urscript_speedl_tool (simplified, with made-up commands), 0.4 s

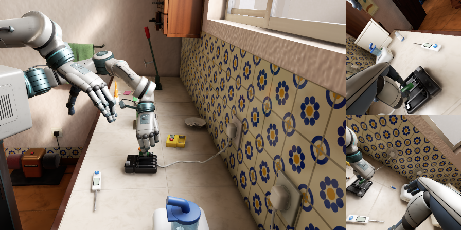R -194 267 623, 0 100 0, 99 0 -15, 93, tips 15 -10 122, 21 103 119, 4 105 123, -13 105 119, -28 101 98. L -72 478 790, 14 99 -1, -4 1 100, 0, tips 15 -36 122, 16 -60 122, 7 -33 70, -7 -29 64, -17 -31 57. Camera 538, 2 39 92, 100 -5 0

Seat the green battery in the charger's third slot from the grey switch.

right: speedl(in_tool([0.000, 0.000, 0.000, 0.00, 0.00, 0.00]), a=5)
right: rq_move(0)
right: set_thumb([0.000, 0.000, 0.000])
right: set_index([0.000, 0.000, 0.000])
right: set_middle([0.000, 0.000, 0.000])
right: set_ring([0.000, 0.000, 0.000])
right: set_little([0.000, 0.000, 0.000])
left: speedl(in_tool([0.014, 0.014, 0.013, -0.02, -0.02, -0.19]), a=5)
left: rq_move(255)
left: set_thumb([0.000, 0.000, 0.000])
left: set_index([0.000, 0.000, 0.000])
left: set_middle([0.000, 0.000, 0.000])
left: set_ring([0.000, 0.000, 0.000])
left: set_little([0.000, 0.000, 0.000])
